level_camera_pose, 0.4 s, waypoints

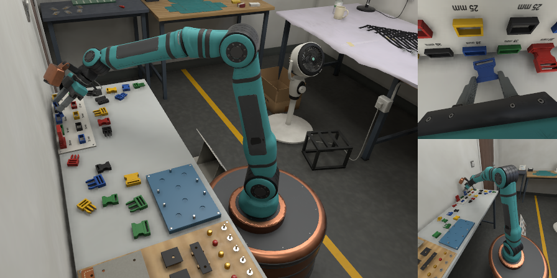R -551 692 1101, -67 64 -38, 56 10 -82, 46. Base. Camera 1632, 2 60 80, 100 -4 0
R362673525433564462556510418046 B500500500

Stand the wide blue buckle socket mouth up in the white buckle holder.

R359678530422555471541510409036
